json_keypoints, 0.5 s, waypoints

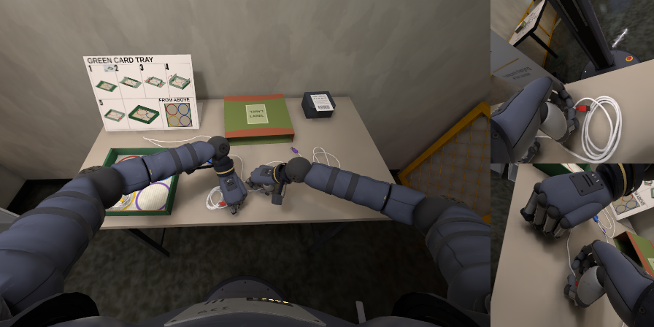R 476 -51 796, 0 1 -100, 48 88 1, 3, tips 17 34 106, 18 60 108, 6 44 75, -10 40 66, -21 39 59. L 418 51 795, 0 0 -100, 90 43 -1, 0, tips 17 -39 106, 19 -54 107, 6 -44 66, -10 -41 59, -21 -40 53. Base. Head 0 54. Camera 121 -1 1461, 58 0 -81, 0 -100 0
{"right": {"points": [475.3, -51.3, 916.0, 470.0, -60.7, 795.9, 481.1, -40.5, 796.1], "thumb": [17.0, 34.0, 106.3], "index": [18.0, 60.0, 108.0], "middle": [6.3, 44.0, 74.5], "ring": [-9.6, 40.2, 66.4], "little": [-21.3, 39.2, 59.2]}, "left": {"points": [418.2, 51.3, 915.4, 426.7, 55.2, 795.3, 408.7, 46.6, 795.4], "thumb": [17.4, -39.1, 105.7], "index": [19.3, -53.9, 107.2], "middle": [6.3, -43.8, 65.8], "ring": [-9.7, -40.7, 58.9], "little": [-21.3, -40.2, 53.3]}, "base": [0.0, 0.0, 0.000], "head": [0.000, 0.948]}

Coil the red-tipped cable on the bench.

{"right": {"points": [475.8, -51.2, 912.8, 470.0, -61.5, 792.8, 481.4, -40.7, 792.8], "thumb": [17.0, 34.1, 106.3], "index": [17.0, 61.9, 109.3], "middle": [6.2, 43.5, 74.0], "ring": [-9.6, 40.3, 65.9], "little": [-21.4, 39.2, 58.7]}, "left": {"points": [426.4, 65.0, 925.4, 431.4, 73.9, 805.4, 421.6, 55.9, 805.4], "thumb": [17.6, -42.1, 104.7], "index": [19.3, -49.7, 105.3], "middle": [6.3, -44.3, 64.7], "ring": [-10.2, -41.7, 57.9], "little": [-21.3, -40.8, 52.7]}}
